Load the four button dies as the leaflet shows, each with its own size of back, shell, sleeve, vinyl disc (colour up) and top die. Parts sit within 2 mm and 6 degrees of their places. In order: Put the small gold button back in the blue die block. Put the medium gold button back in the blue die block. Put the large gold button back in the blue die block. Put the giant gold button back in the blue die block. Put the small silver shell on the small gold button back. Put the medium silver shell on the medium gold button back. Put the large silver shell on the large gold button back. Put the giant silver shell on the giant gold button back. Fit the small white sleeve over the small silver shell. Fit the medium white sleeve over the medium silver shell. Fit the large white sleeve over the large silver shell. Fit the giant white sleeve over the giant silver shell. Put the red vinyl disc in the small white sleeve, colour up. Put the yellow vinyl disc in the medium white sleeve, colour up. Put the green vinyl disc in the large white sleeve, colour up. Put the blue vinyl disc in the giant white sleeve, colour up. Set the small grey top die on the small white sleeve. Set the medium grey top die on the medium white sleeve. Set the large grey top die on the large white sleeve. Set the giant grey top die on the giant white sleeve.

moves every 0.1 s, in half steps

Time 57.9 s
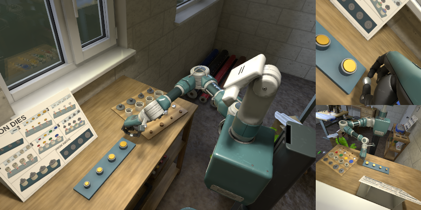C540 R476701427500600500405500531007t518531607i518561608m507545563r490543556l478542551e562642477

R435500400500488500500
R435500400500486502500
R435500400500486502500
R435498400500488502500
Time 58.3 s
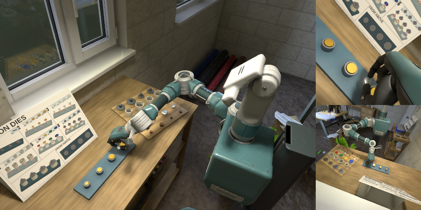C540 R462702407500600500403500523007t518531607i518561608m507545563r490543556l478542551e541644467

R435498402500488500500
R435498402500486500500
R435498400500486502500
R435498400500488502500
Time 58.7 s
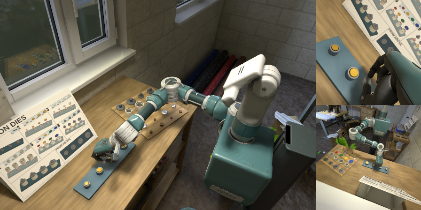C540 R449702387500600500401500513007t518531607i518561608m507545563r490543556l478542551e525645453

R435500402500490502500
R436500405500490502500
R447500420
R461498439500496502500
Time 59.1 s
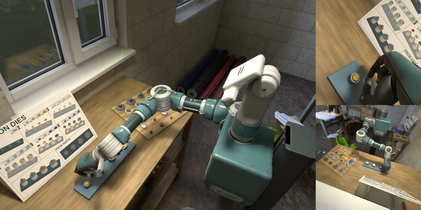C540 R437702369500600500400500508007t518531607i518561608m507545563r490543556l478542551e513646436

R481498467
R495498488
hold
R502500500
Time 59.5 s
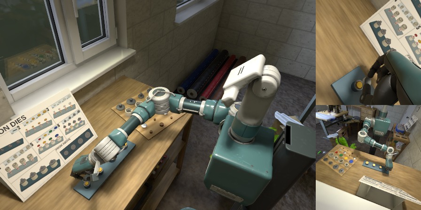C540 R435701367500600500400500507007t518531607i518561608m507545563r490543556l478542551e511646431

hold
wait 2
R502500500
hold
hold
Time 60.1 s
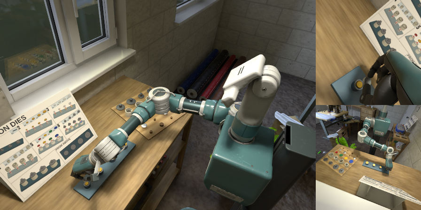C540 R435702367500600500400500507007t518531607i518561608m507545563r490543556l478542551e511646432

hold
R503516497
R505530495
R505532495t499505497
R503524495
